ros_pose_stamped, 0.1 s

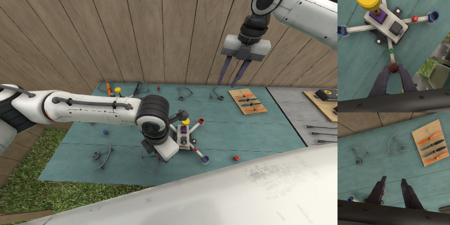R 469 -350 201, 0 -1 -100, -61 -80 0, 44. L 274 -15 68, -3 1 -100, -88 -47 2, 32. Base. Camera 142 -17 514, 58 -14 -80, -23 -97 0
right_pose: {position: {x: 0.4691, y: -0.3504, z: 0.2006}, orientation: {x: 0.947, y: -0.320, z: 0.001, w: 0.002}}
right_gripper: {position: 0.0443}
left_pose: {position: {x: 0.2744, y: -0.0150, z: 0.0678}, orientation: {x: 0.856, y: -0.516, z: -0.016, w: 0.003}}
left_gripper: {position: 0.0316}
base: {forward: 0.0000, left: 0.0000, turn_left: 0.000}

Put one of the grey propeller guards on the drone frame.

left_pose: {position: {x: 0.2744, y: -0.0150, z: 0.0658}, orientation: {x: 0.856, y: -0.516, z: -0.015, w: 0.003}}
left_gripper: {position: 0.0206}
base: {forward: -0.0001, left: 0.0000, turn_left: 0.000}
